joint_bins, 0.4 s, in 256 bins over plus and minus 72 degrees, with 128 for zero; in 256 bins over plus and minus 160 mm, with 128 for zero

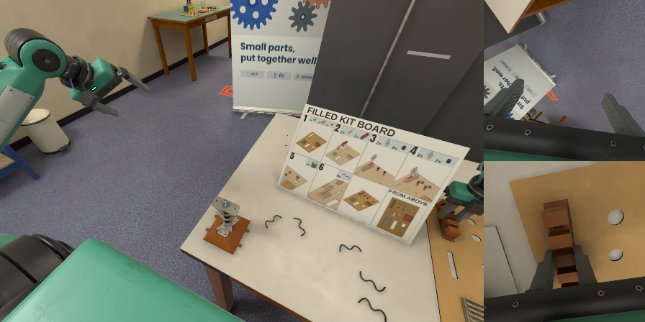R joints 83 45 -98 66 -89 76 23, 709 -404 809, -1 0 -100, -3 -100 0, 27. L joints -15 73 47 118 80 -85 62, 490 550 1095, 65 -6 -76, -53 67 -51, 110. Torso joints 588. Base. Camera 129 35 1383, 65 30 -70, 42 -91 0

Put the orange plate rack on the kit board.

128 128 128 128 128 128 128 92 128 128 128 128 128 128 128 255 128 128 128 128
